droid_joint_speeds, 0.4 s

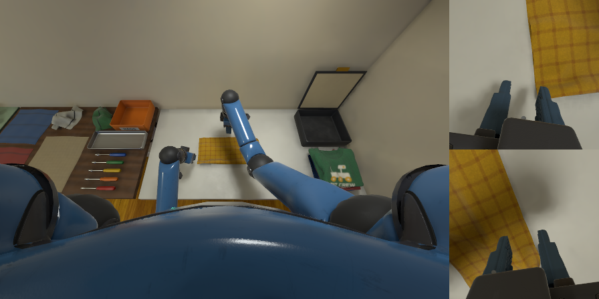R joints -21 32 74 -1 -106 -62, 585 -25 96, 0 -2 -100, 99 -13 1, 35. L joints -2 -15 127 6 -88 -12, 420 182 75, 40 -12 -91, -26 -97 1, 34. Torso joints 670. Base. Head 0 63. Camera 94 0 796, 45 0 -89, 0 -100 0

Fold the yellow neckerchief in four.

[-0.10, 0.02, -0.05, -0.04, 0.04, -0.56, 0.63, -0.10, -0.02, -0.03, -0.07, 0.08, 0.16, 0.64, 0.000, 0.000, 0.000, 0.000, 0.00, 0.00]
